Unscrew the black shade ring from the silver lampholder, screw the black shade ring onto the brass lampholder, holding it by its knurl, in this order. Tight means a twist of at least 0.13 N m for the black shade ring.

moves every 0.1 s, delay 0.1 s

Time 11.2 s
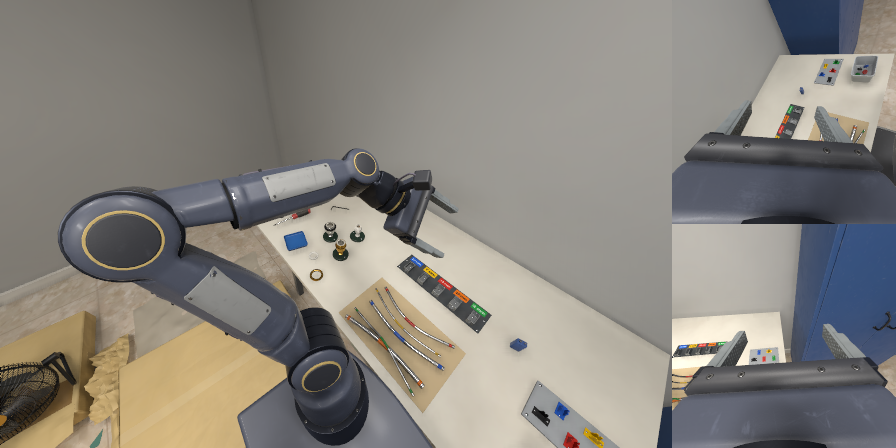C545 R615560192578537551558491419110e495559171 L553591336581558494451561437092e443547294 E555545

L474529545543518513500
L474529544542520515500
L473529545541521517500
L473529545539523519500e508497510
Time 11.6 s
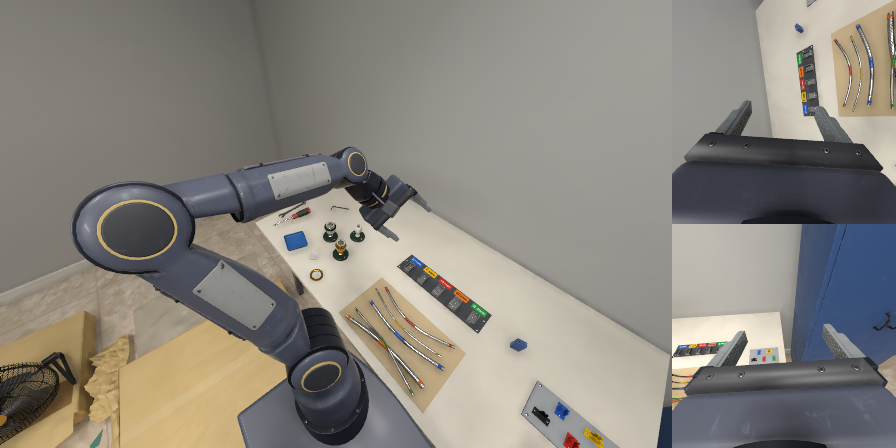C545 R615560192578537551558491419110e495559171 L542603355567573512426568497092e446546295 E555545

L474529543535524520500
L473530544533526522500
L473529543531527524500
L473529542528528525500
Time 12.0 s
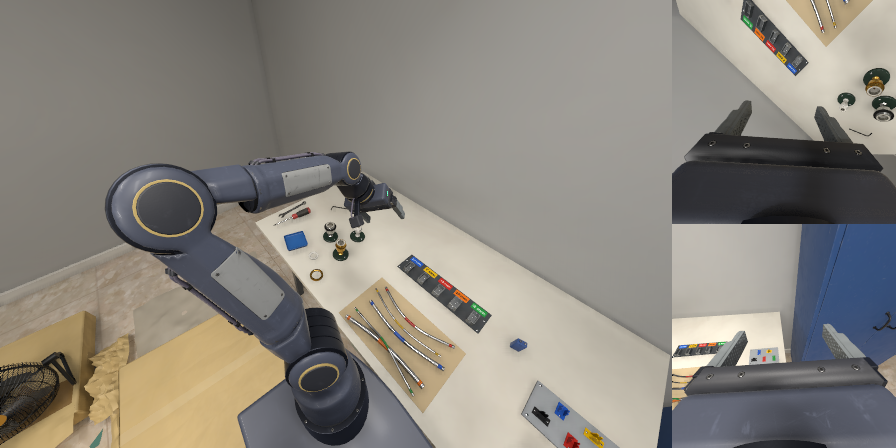C545 R615560192578537551558491419110e495559171 L530616373549583526420530552092e452543300 E555545

L473530542525529525500
L474529541521529524500
L476528538518529524500
L478526534514527522500
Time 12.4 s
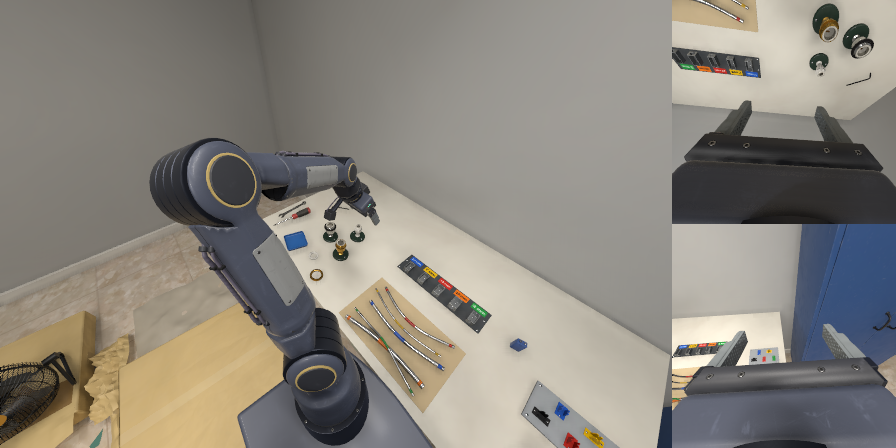C545 R615560192578537551558491419110e495559171 L520626387534588533443491582092e468539307 E555545

L479525533511526521500e561495519
L479525533509526521500
L477529534507529522500
L477531535504532522500
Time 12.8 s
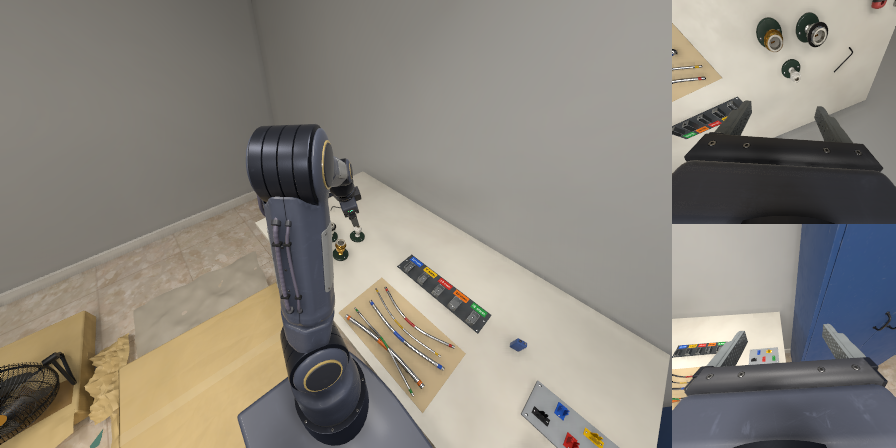C545 R615560192578537551558491419110e495559171 L511638402519592535486467594092e490540318 E555545

L477532534501534521500
L478532532499534520500
L479531529497533517500
L482529525494530514500
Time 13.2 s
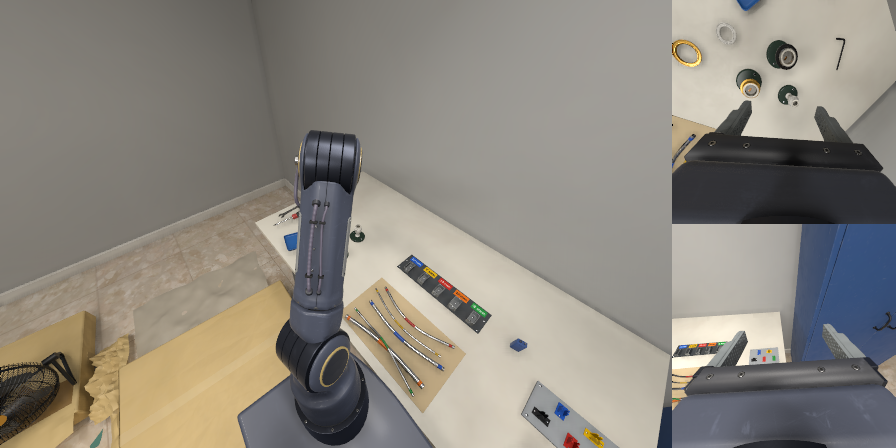C545 R615560192578537551558491419110e495559171 L501652415507596527540473587092e498551335 E555545

L483529523492529512500
L486527519491527509500
L488524515491523506500
L490521511491520504500
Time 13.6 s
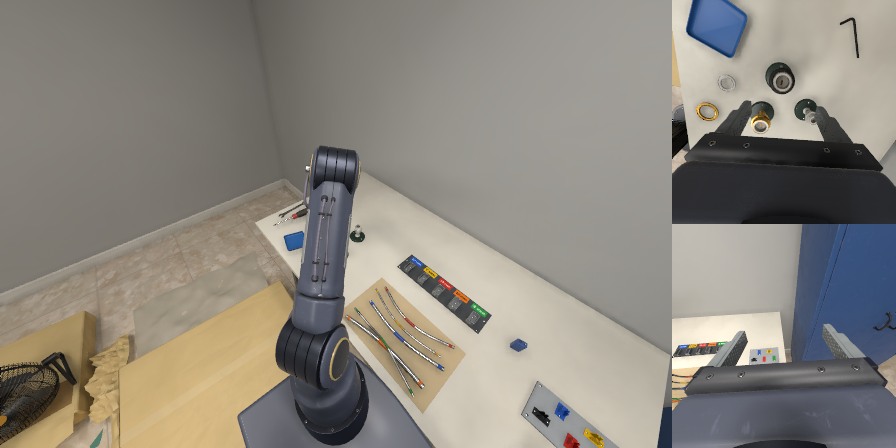C545 R615560192578537551558491419110e495559171 L494665425501600510577493564092e498565350 E555545

L492517508492516502500
L495513506493512501500
L497509503495508501500
L499505501498505500500
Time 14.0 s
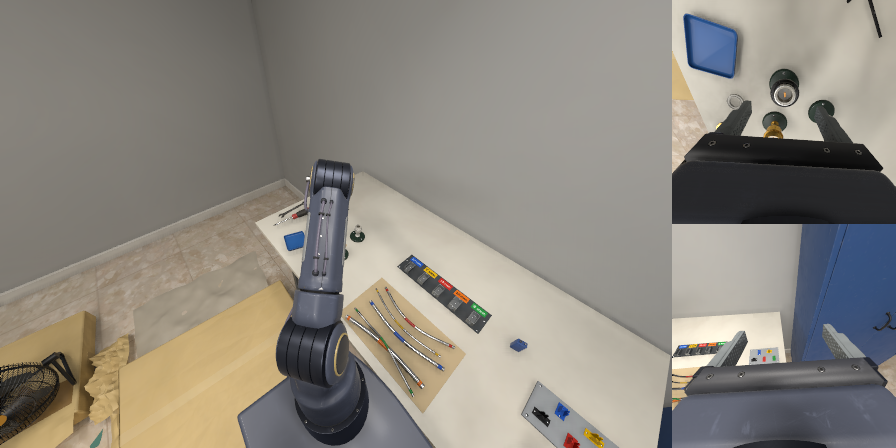C545 R615560192578537551558491419110e495559170 L492670427500600501586500552092e497576357 E555545

hold
L500499499500501500500
hold
hold
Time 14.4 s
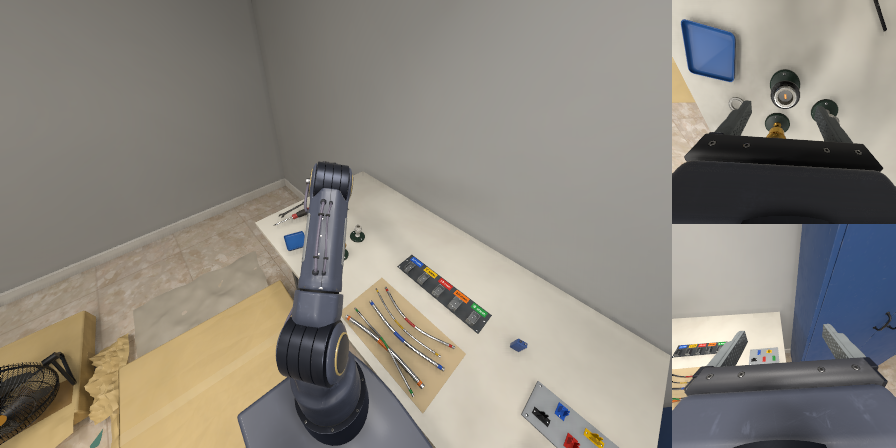C545 R615560192578537551557491419110e495559171 L492671427500600500587500550092e496576357 E555545

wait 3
L501498499
Le504500499
hold
hold
L500507499500500500486
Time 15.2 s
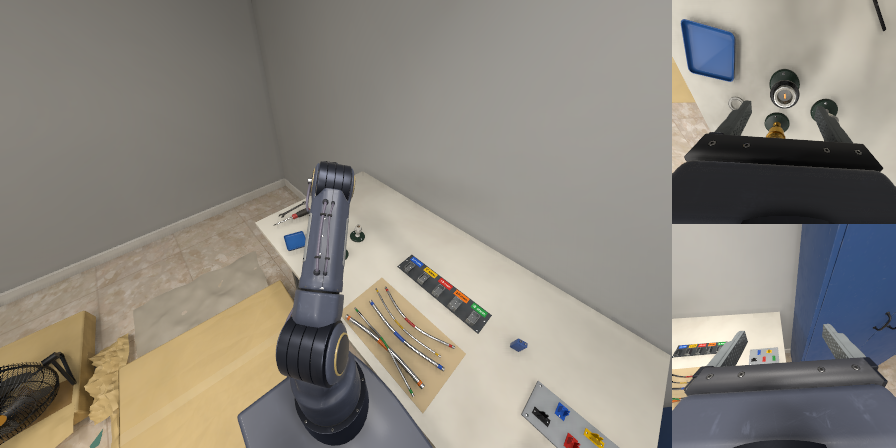C545 R615560192578537551557491419110e495559171 L492670427500600500587500550092e497576357 E555545

L500515500
L500522500
L500524501
L501525500500500500487
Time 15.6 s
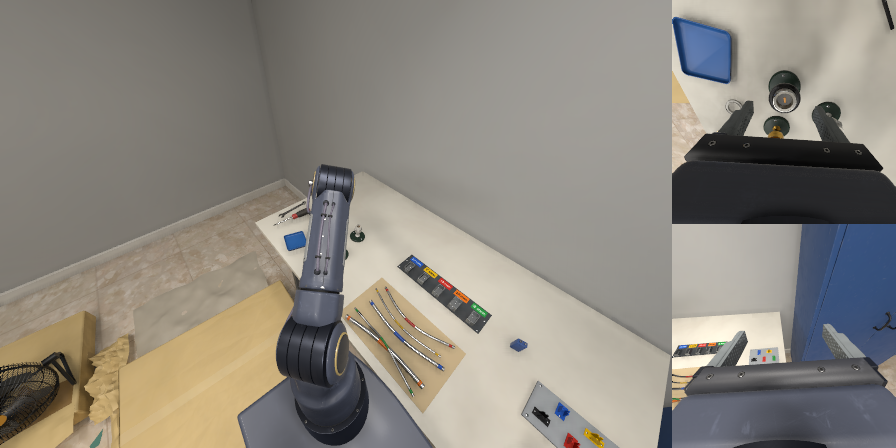C545 R615560192578537551558491419110e495559171 L492677427500600500587500550078e497581360 E555545

L501523500
L500517499
L500510499
L500504499
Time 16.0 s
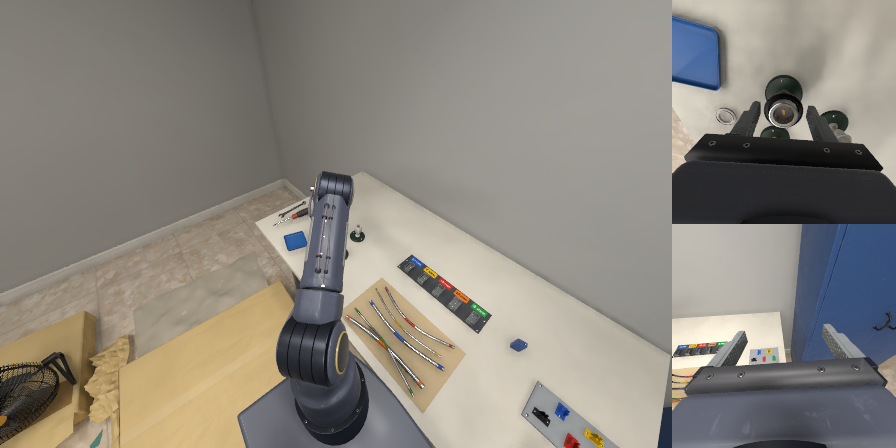C545 R615560192578537551558491419110e495559171 L493686427500600499587500550066e498586362 E555545

hold
L500499499
L500499499500500500483
hold
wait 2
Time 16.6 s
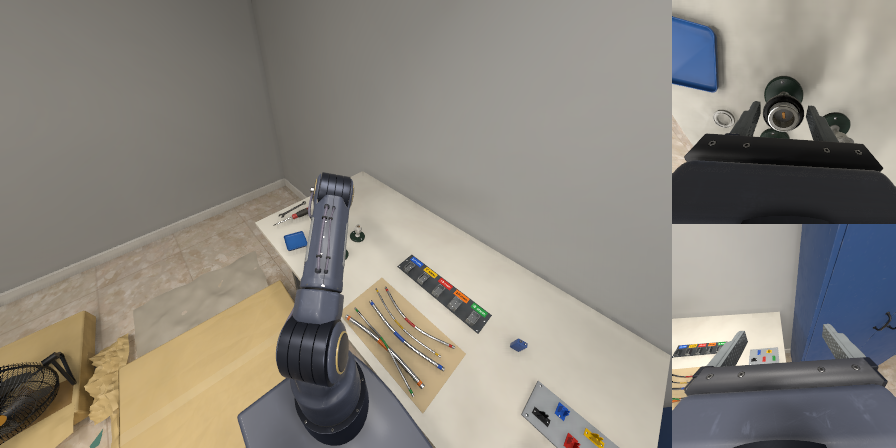C545 R615560192578537551557491419110e495559171 L493687428500600500587500550062e497586362 E555545

hold
hold
hold
L500499499501500499492
hold
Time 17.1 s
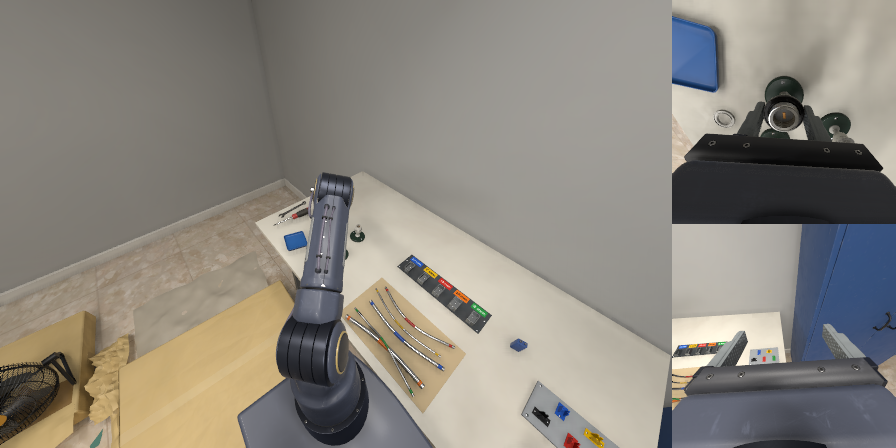C545 R615560192578537551557491419110e495559171 L493687428500600500587500550054e497586362 E555545

hold
L500499499500475500500
L500499499500451500504
L501499499500440500500e515504499
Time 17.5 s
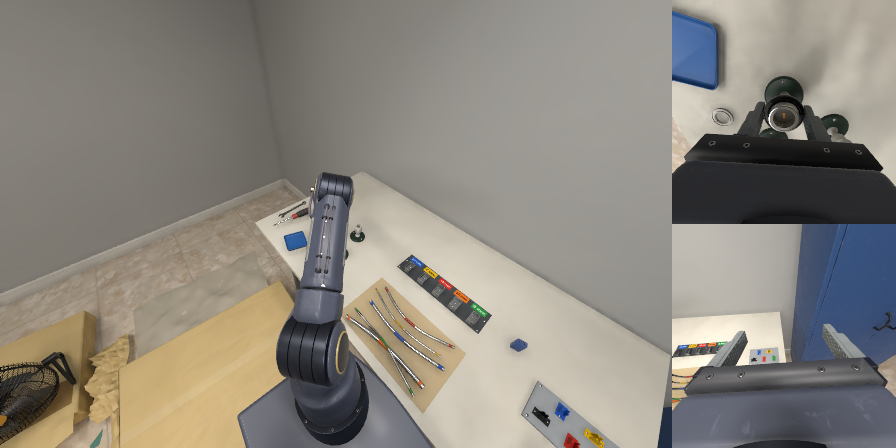C545 R615560192578537551557491419110e495559171 L493687428500600500573500569054e499587362 E555545

L500499499500440500500
L500499499500440500500
L500499499500440500500
L500499499500439500500e514505499
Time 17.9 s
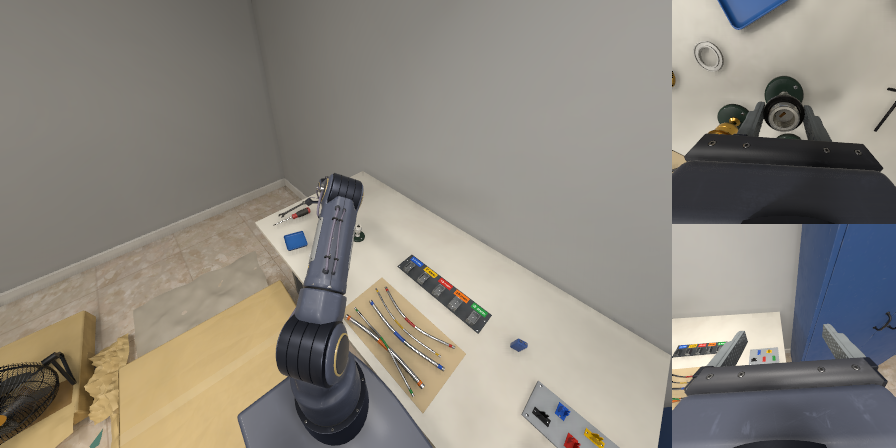C545 R615560192578537551557491419110e495559171 L493687428500600500482500598054e504588361 E555545

L500499498500440500500
L500499498500440500500
L500499498499440500500
L500499498499441500500e512508499
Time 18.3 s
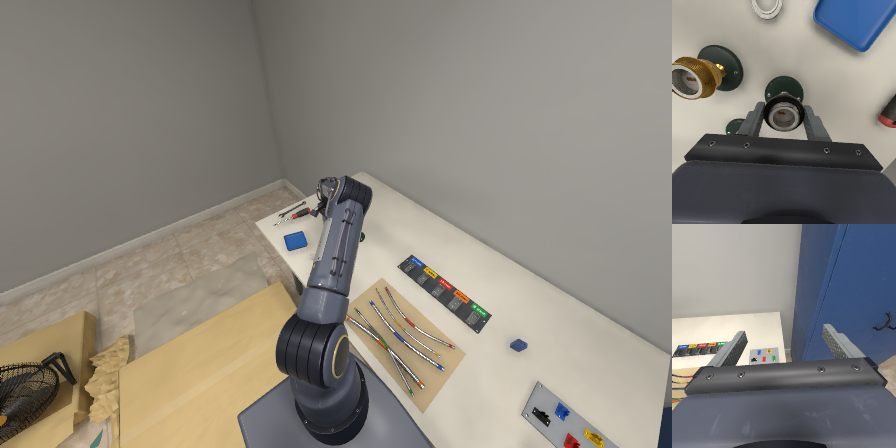C545 R615560192578537551557491419110e495559170 L493687428500600500412500548054e509591361 E555545

L500499498500440500500
L500499498500439500500
L501499498499440500500
L501499498499441500500
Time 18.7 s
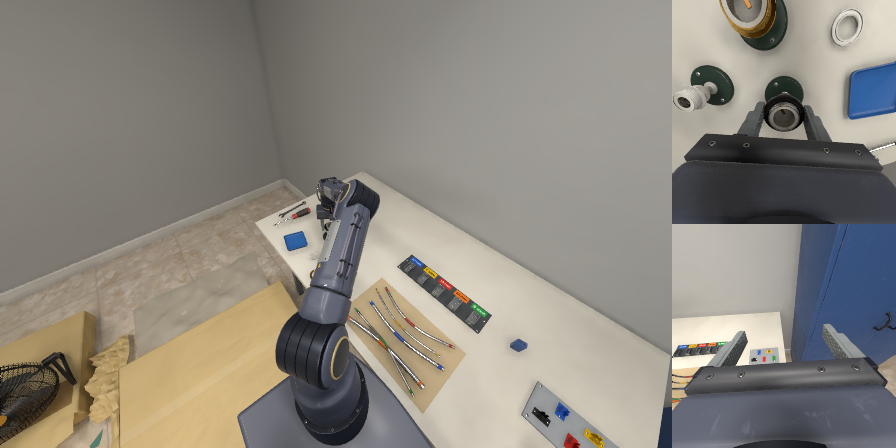C545 R615560192578537551557491419110e495559170 L492687428500600500407500462054e514594361 E555545

L501499498500440500500e511509499
L501499498500440500500
L501499498500439500500
L501499498500439500500
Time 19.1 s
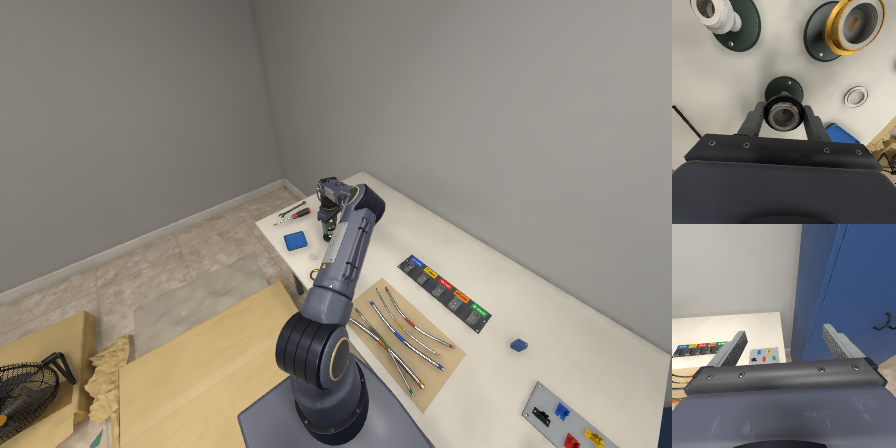C545 R615560192578537551557491419110e495559171 L492687428500600500471500404054e518596360 E555545

L501499498499440500500e508508498
L501499498499440500500
L501499498500439500500
L501499499500439500500e507509499
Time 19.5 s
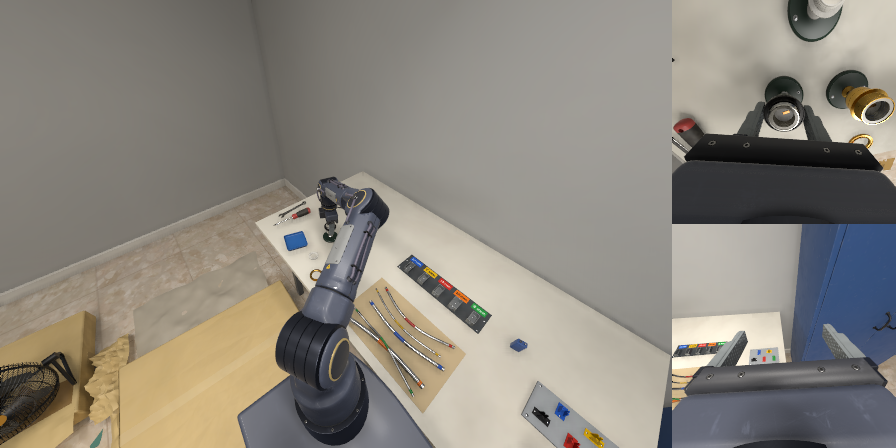C545 R615560192578537551557491419110e495559171 L492687428500600500545500411054e520599360 E555545

L501499499499444500512
L501499499500465500500
L501499499500487500500
hold
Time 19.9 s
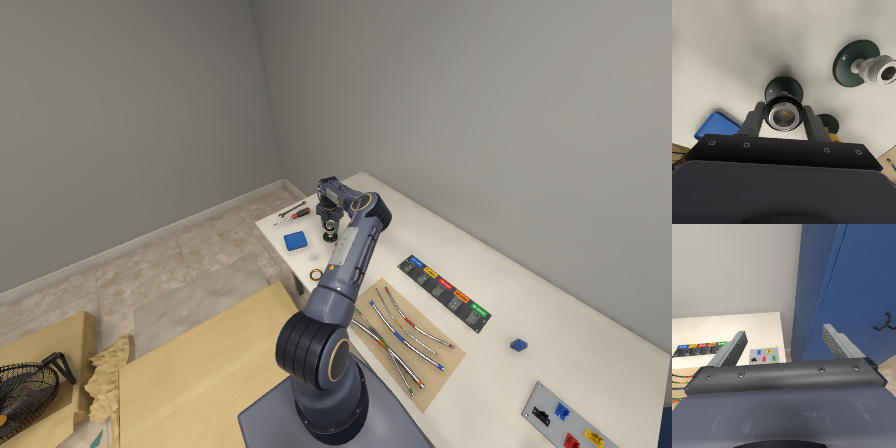C545 R615560192578537551557491419110e495559171 L493687428500600500590500456061e522602360 E555545

L499499499500504500500
L499499499500525499500
L499499499500547499500e495495501
L499499499500558500500
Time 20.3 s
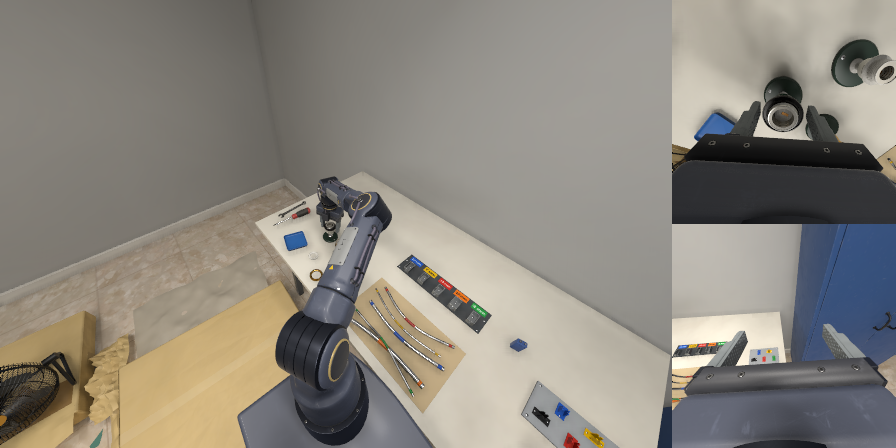C545 R615560192578537551558491419110e495559171 L493687428501600500570499428066e521601360 E555545

L500499499501560500500
L500498500501561500500e494493501
L499499499500561500500
L500499499500561500500
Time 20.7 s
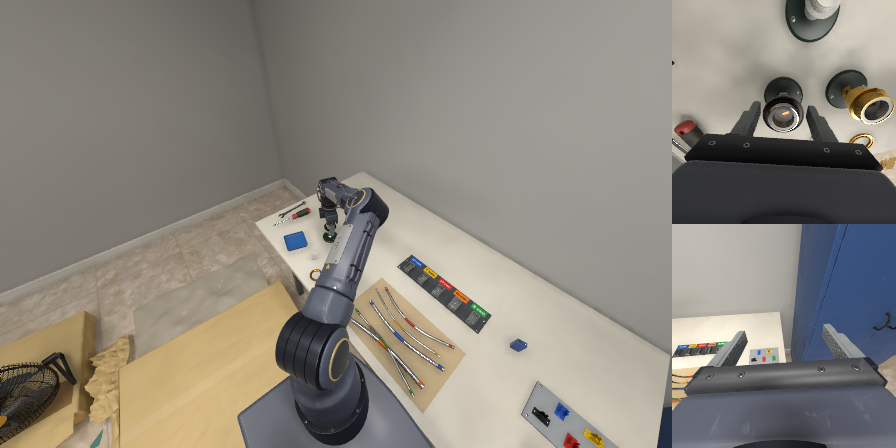C545 R615560192578537551558491419110e495559171 L492687428500600500490500401066e518597360 E555545

L500499499500561500500
L500499499500560500500e493494501
L499499499500560500500
L500499499500561500500
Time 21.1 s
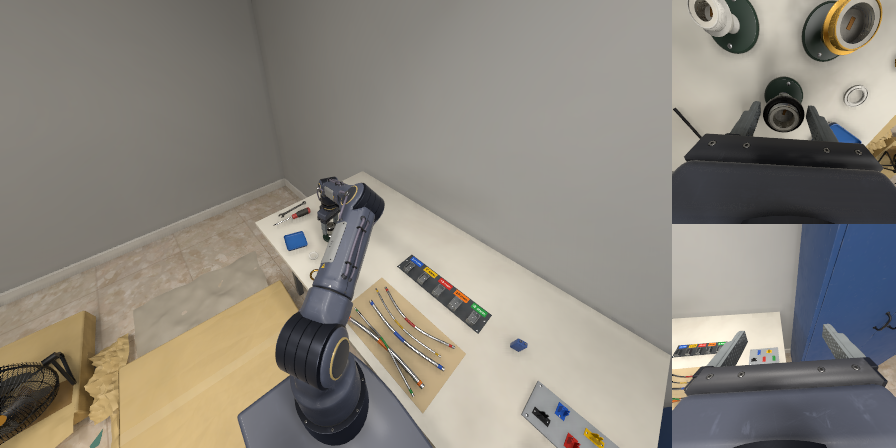C545 R615560192578537551558491419110e495559171 L493687428500600500422500437066e515594361 E555545

L500498499500560499500e492493500
L499498499500560499500
L499499499500560500500
L500499499501559500500
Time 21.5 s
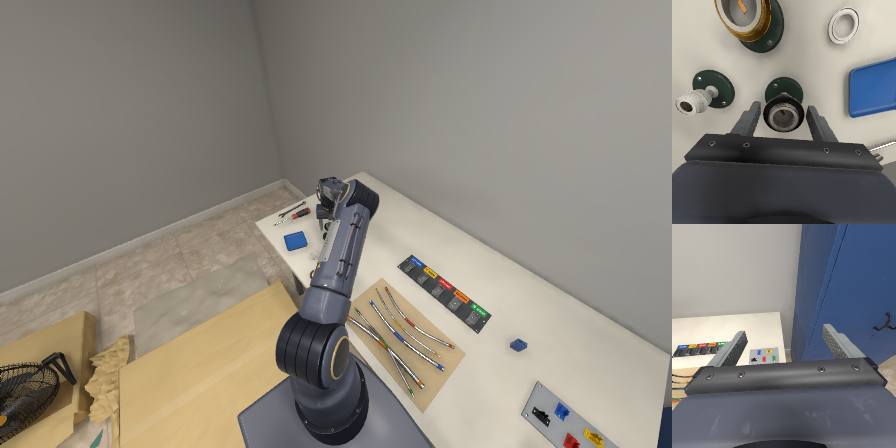C545 R615560192578537551557491419110e495559171 L492687428500600500402501521066e510591361 E555545

L501499499501559500500e491494500
L500498499500560500500
L500499499500561500500
L500499499500560500500
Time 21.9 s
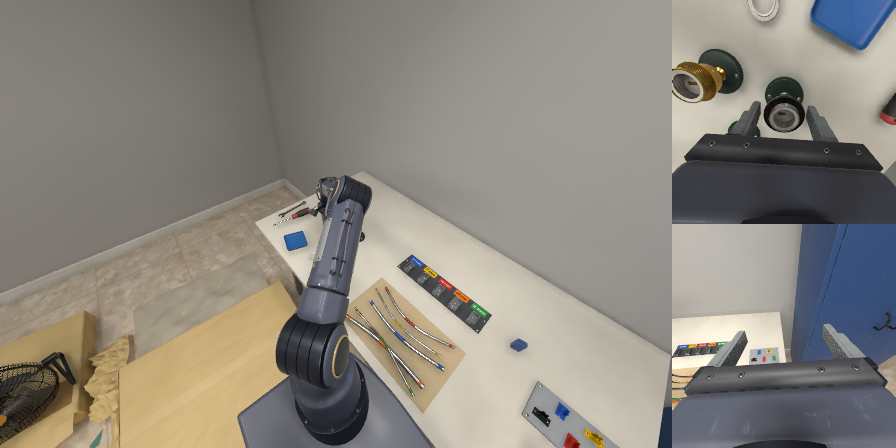C545 R615560192578537551558491419110e495559171 L492686428500600500454500589066e505588361 E555545

L500499499501559500500e490495501
L500499499501561500500
L500499499500561500500
L500498499500561500500e488497501
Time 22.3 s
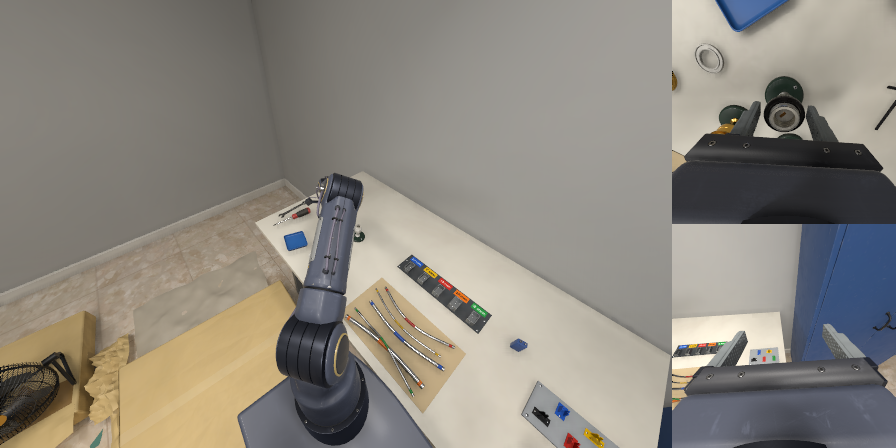C545 R615560192578537551557491419110e495559171 L492687428500600500539500592066e501587362 E555545

L500499499500557500483
L500499499500535500500
L500499500500513500500
hold
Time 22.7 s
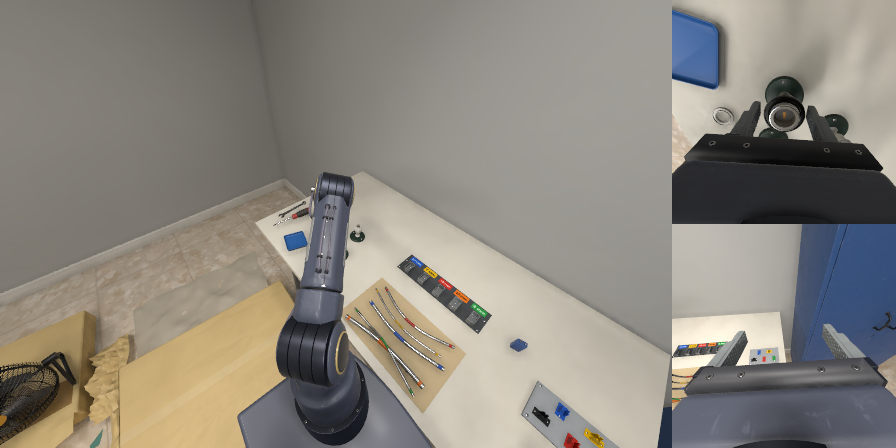C545 R615560192578537551558491419110e495559171 L492687428500600500587500549055e498586362 E555545

hold
L500499498
L500499498500500499492
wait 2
L500499498500475500500
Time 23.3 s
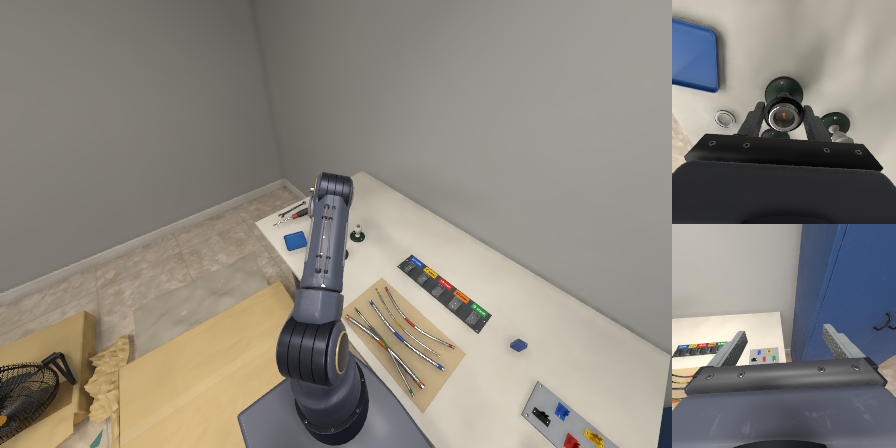C545 R615560192578537551557491419110e495559171 L492687428500600500587500549054e497586362 E555545

L500499498500451500500e512502499
L500499498500440500500
L500499498500440500500
L500499499500439500500
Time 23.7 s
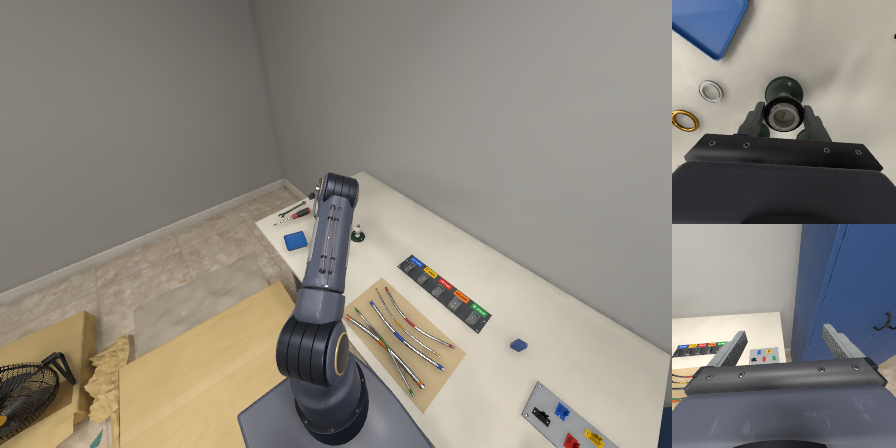C545 R615560192578537551557491419110e495559171 L492687428500600500526500597054e502587361 E555545

L500499499500441500500e514505499
L500499499500439500500
L500499499500440500500
L500499499500440500500
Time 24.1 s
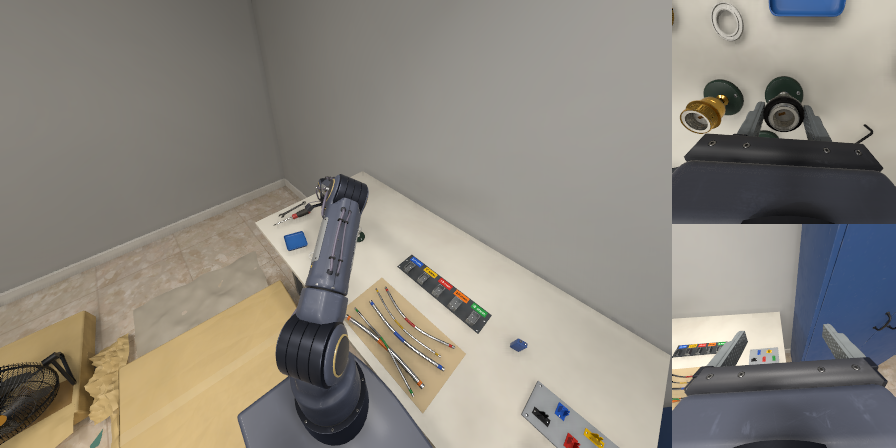C545 R615560192578537551557491419110e495559171 L492687428501600500443500582054e507589361 E555545

L500499499499439500500
L500499499499439500500e513509499
L500499499500440500500
L500499499500441500500
